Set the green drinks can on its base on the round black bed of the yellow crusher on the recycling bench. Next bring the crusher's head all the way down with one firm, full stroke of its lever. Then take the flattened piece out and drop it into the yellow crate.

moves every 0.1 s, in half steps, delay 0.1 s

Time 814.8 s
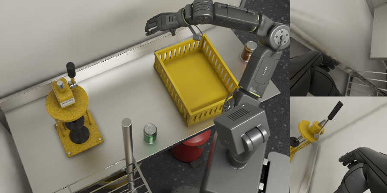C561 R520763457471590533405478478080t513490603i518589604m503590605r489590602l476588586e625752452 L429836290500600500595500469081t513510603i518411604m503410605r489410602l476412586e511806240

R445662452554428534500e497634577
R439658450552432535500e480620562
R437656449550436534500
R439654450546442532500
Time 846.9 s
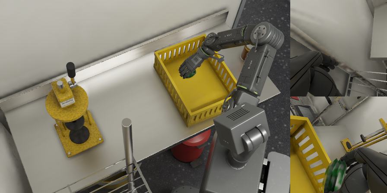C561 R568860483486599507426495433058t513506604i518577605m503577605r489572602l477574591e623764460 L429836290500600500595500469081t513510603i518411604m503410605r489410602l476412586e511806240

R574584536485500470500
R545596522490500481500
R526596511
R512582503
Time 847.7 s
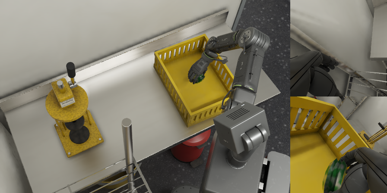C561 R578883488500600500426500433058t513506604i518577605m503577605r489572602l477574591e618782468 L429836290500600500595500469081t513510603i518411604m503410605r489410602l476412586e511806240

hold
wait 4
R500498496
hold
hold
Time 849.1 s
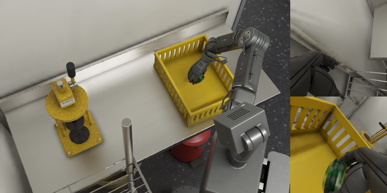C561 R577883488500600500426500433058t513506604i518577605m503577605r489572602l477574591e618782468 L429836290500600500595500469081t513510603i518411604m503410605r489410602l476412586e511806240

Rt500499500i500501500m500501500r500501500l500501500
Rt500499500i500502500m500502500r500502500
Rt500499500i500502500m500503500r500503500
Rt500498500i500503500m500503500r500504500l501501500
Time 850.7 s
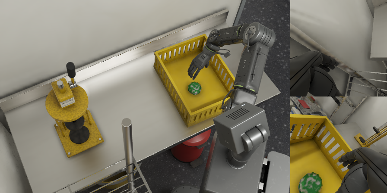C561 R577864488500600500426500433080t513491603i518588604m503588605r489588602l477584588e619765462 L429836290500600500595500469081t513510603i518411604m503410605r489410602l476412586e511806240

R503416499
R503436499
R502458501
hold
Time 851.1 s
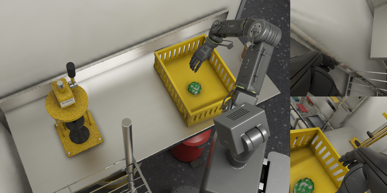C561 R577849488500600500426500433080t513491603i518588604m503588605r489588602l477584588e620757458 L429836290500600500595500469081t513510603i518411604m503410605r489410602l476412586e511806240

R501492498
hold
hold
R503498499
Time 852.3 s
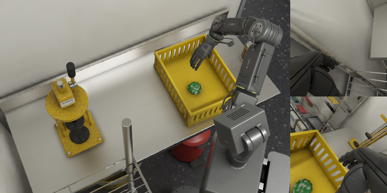C561 R577848488500600500426500433080t513491603i518588604m503588605r489588602l477584588e620756457 L429836290500600500595500469081t513510603i518411604m503410605r489410602l476412586e511806240

done
